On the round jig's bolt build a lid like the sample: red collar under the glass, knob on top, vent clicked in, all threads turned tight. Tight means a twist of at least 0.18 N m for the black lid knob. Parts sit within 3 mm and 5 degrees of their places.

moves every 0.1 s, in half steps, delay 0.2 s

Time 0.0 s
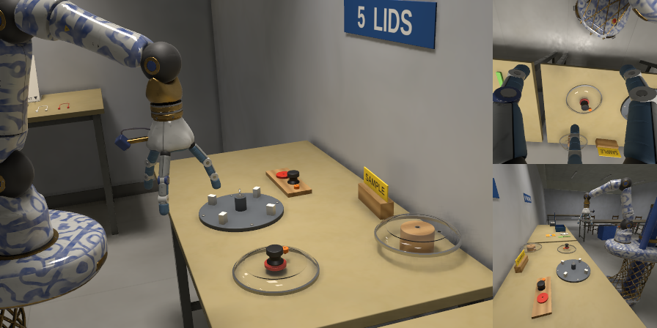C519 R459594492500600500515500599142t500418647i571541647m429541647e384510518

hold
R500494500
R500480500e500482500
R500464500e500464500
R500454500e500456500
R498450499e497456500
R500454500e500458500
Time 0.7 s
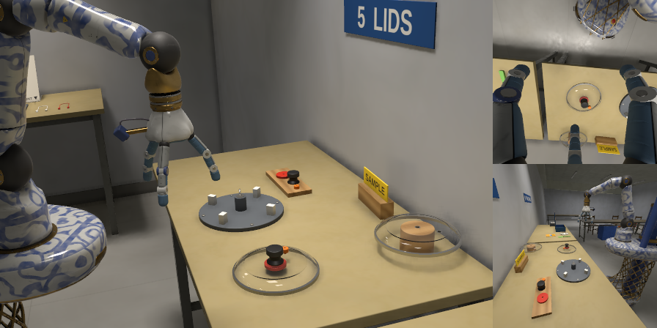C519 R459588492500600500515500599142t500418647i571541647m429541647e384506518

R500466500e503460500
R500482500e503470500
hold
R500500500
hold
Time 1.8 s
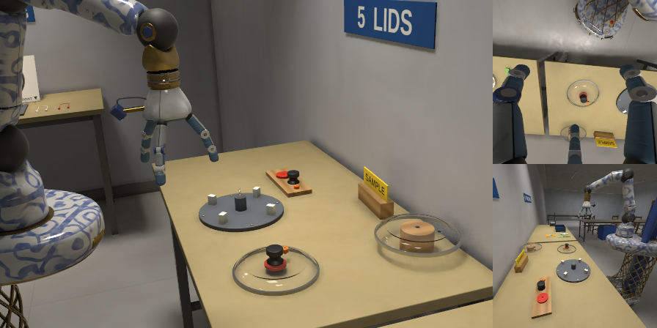C519 R459580493500600500514500599142t500418647i571541647m429541647e385495519

B529542550
B532548558
B534551562
B535553564
B534552562
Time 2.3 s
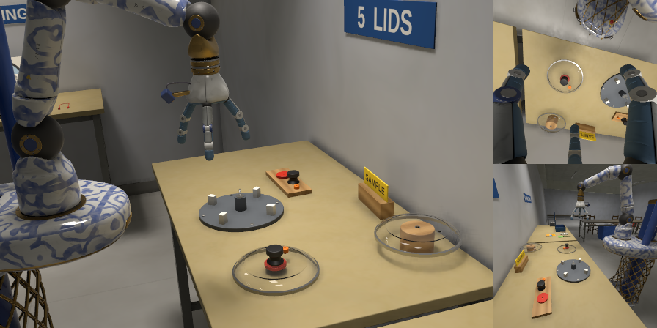C519 R478580529500600500498500600142t500418647i571541647m429541647e401495542

B532547557
B528541549
B522533540
B516523528
B509512516
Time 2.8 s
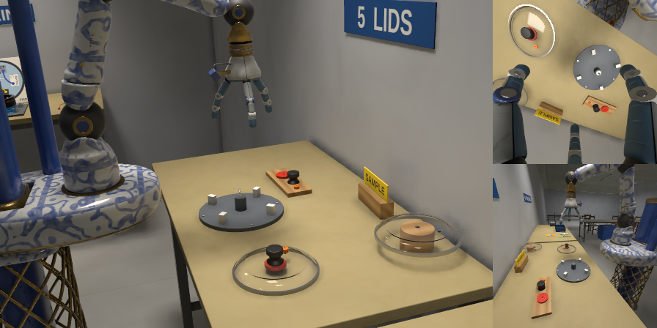C519 R494580582500600500476500597142t500418647i571541647m429541647e415495578

hold
hold
hold
hold
hold
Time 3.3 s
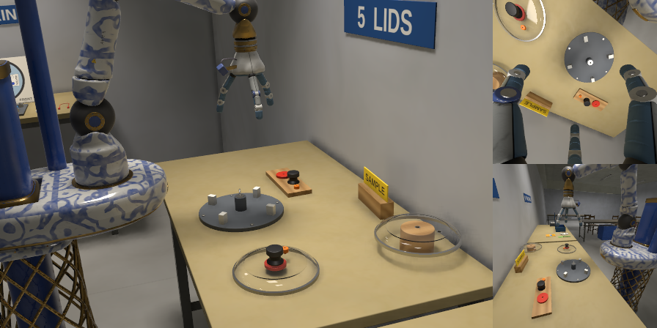C519 R496580596500600500471500596142t500418647i571541647m429541647e418495587

hold
R505512516500502500500t500503500i498499500m502499500
R512528537500506500500t500508500i493496500m507496500
R521544561500510500500t500512500i490494500m510494500
R525554580500512500500t500510500i491495500m509495500
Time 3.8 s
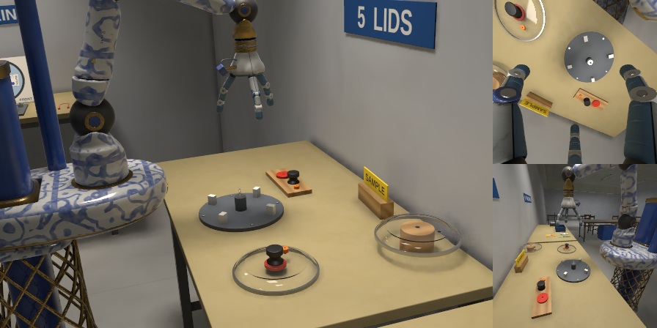C519 R496581597500600500472500596142t500419647i570541647m430540647e418495588

R528562588500518500500t500508500i491495500m509495500
R530568596501522498500t500506500i491495500m509495500
R530570599501524498500t500505500i491495500m509495500
R531570597501524498500t500505500i491495500m509495500
R532570596501526498500t500507500i491495500m509495500
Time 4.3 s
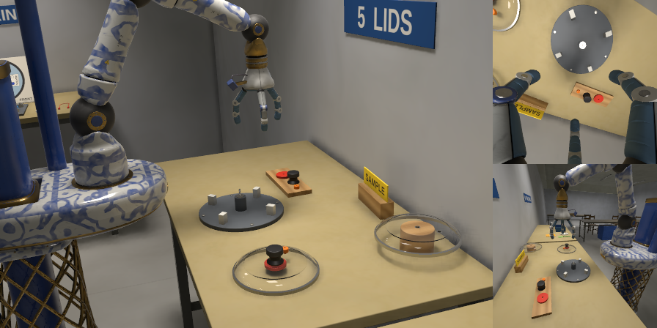C519 R503596618500600500485500599113t500435647i555532647m445532647e431501598

R531570597501528498500t500508500i491494500m509495500
R531570597501526498500t500508500i490494500m510494500
R531570597501526498500t500508500i490494500m510494500
R531570597501524498500t500508500i496498500m504497500
R530572596501522498500t500508500i496498500m504498500
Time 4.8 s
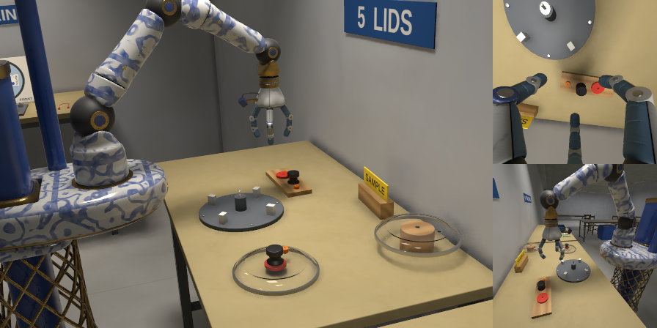C519 R511615644499600499510501600084t500445647i541524647m458524647e445516614

R527572584501518498500t500510500
R522572567502514497500t500509498i485492496m515492496
R515562539502510497500t500502499i499499499m501499499
R508546516501506498500t500501500
R502524504
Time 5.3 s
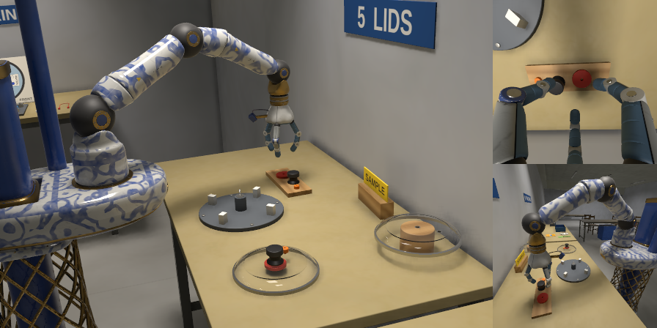C519 R518635667499600499528501596061t500459647i532519646m468519646e455540629

Ri503502501m497502501
hold
hold
R503522502e498516509
R502544504
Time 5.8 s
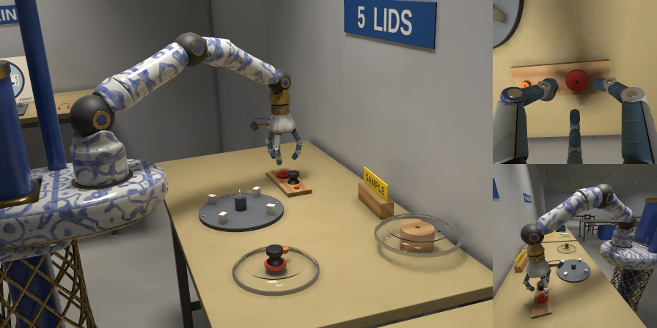C519 R519641669500600500531500595064t500460647i534520647m465520647e456545631

R502554504
R502552501
R500540500
R500526500
R500512500
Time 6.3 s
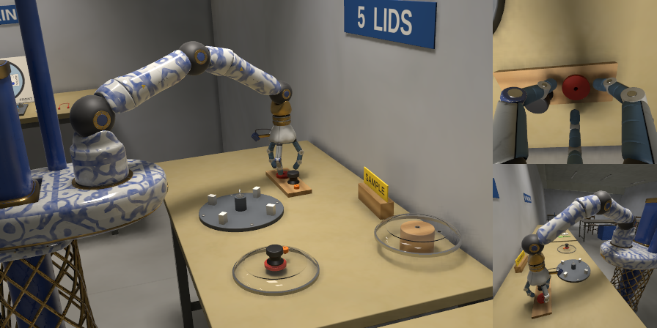C519 R520651670499600500531501595064t500460647i535520647m465520647e458552633

hold
R500502500
hold
R500500500t500503500i497499500m502499500
R500496500t500505500i495498500m504498500
R500490500t500505500
R497490500t500505500i496497500m504498500
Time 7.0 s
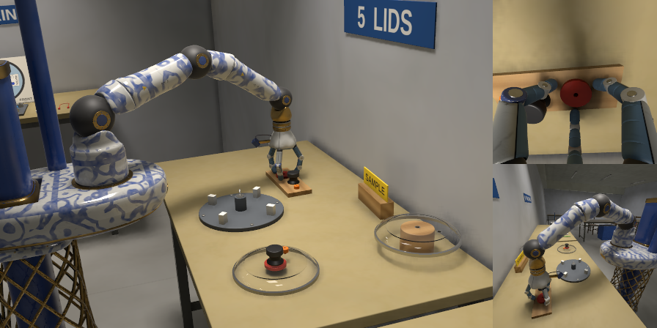C519 R520655670500600500531500595059t500463647i533519647m467519647e458554633

Rt500505500i496497500m504498500
Rt500505500i496497500m504498500
Rt500505500i496498500m504497500
Rt500505500i496498500m504497500
Rt500505500i496498500m504498500
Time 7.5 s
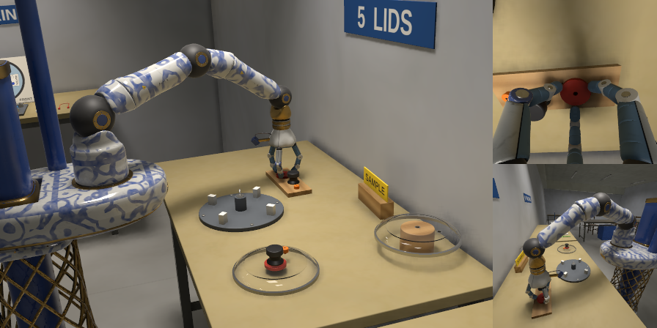C519 R519653670500600500531500595046t500470646i527515647m472516647e458553633

Rt500505500i496497500m504498500
Rt500505500i495497500m505498500
Rt500505500i495497500m505497500
Rt500502499i497499499m503499499
Rt500506497i492496496m508495496
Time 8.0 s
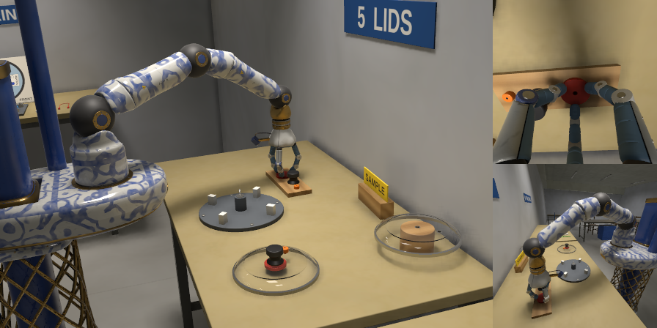C519 R519653670500600500531500595035t500477647i523513647m476514647e458553633

R498502499t500510496i487493494m513492494
R498492499t500512495i485491493m515491493
R500480500500502500500
R500464500500504500500
R498446499500510500500
R491424485500528500500
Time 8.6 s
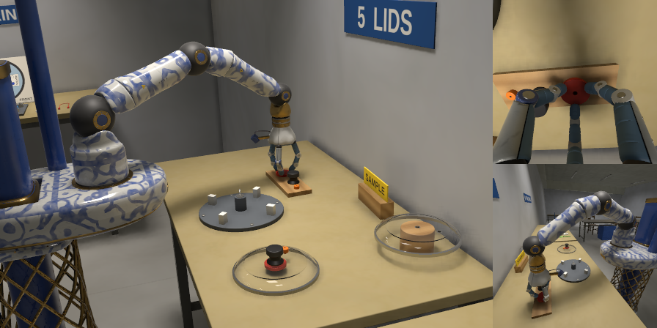C519 R519650670500600500532500595035t500477647i523513647m476514647e457551633

R483408467500550500500
R464426435500568500500
R450456408500582500500
R444480399500588500500
R446494400499588502500e454442485
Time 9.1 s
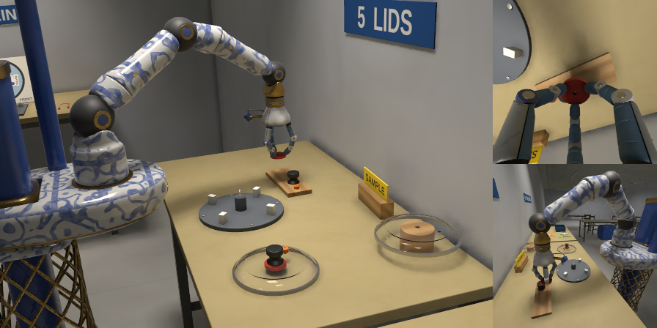C519 R513632660500600501568499574035t500477647i523513647m476514647e450534629

R446498400499590502500
R446498400499590502500
R444500396499590502500
R442502395499588502500
R443502398499578502500
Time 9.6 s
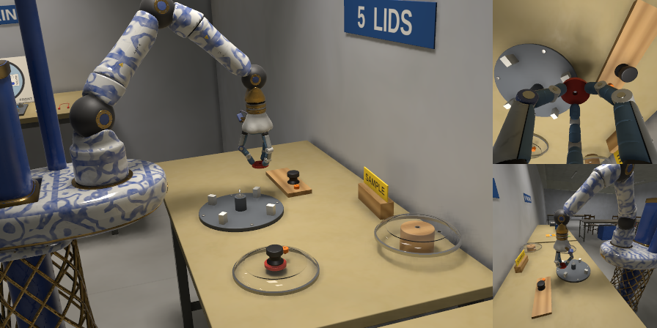C519 R499630633501600501600499499035t500477647i523513647m476514647e438516623

R448506404499564502500
R461516429499544502500
R477522457497526500500
R491516483
R498504496499502502500
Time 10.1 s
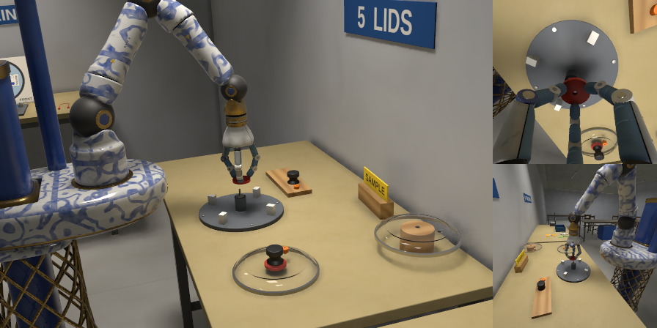C519 R486633610501600501583500444035t500477647i523513647m476514647e432508616

hold
hold
R498510503
R495522506
R497524508
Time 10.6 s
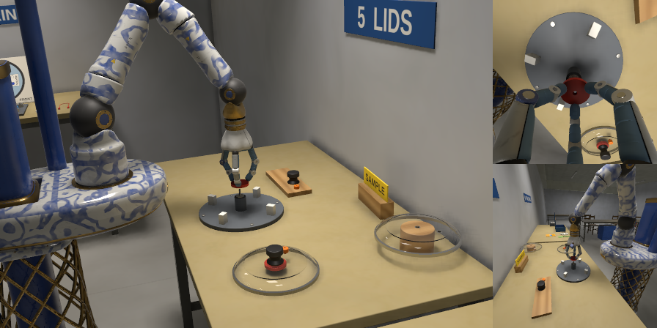C519 R485634609500600500581500441035t500477647i523513647m476514647e433509616

R500520503
R500518500
R498518499
R500518500
R500516500
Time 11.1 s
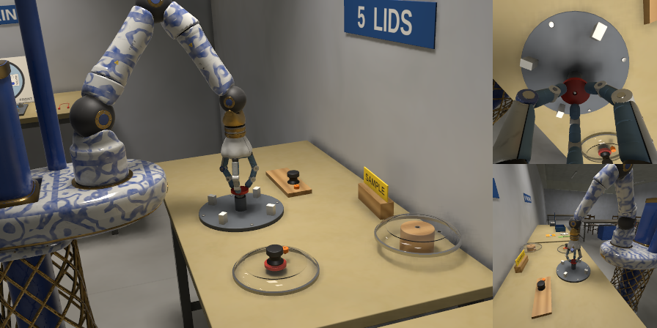C519 R484640610500600500581500441035t500477647i523513647m476514647e437512617

hold
hold
hold
R500500500t500495500i504502500m496502500
Rt500496499i507504502m493504502
hold
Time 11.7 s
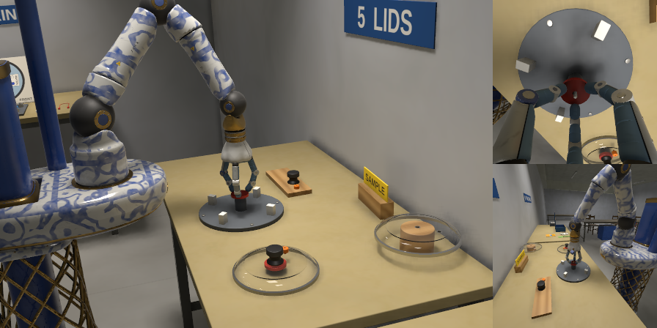C519 R484643610500600500581500441035t500477647i523513647m476514647e439513618

Rt500495500i507504502m493504502
R500500500t500493500i507505501m493504501
Rt500492501i507505501m493504501
Ri507505501m493504501
Ri507504501m493504501
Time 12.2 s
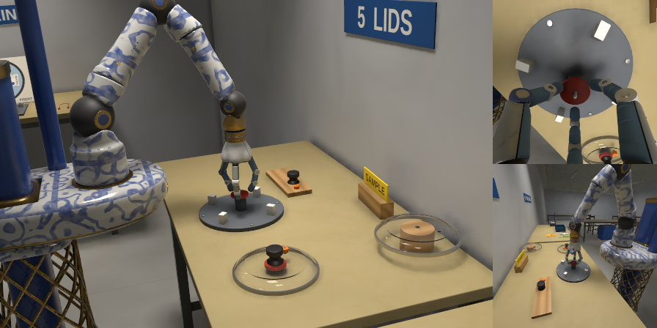C519 R484643610500600500581500441054t500469646i532518649m468519649e439513618

Ri508504500m493504500
Ri508504500m492504500
Ri508504500m492504500
Ri508504500m493504500
Ri507505499m493505499
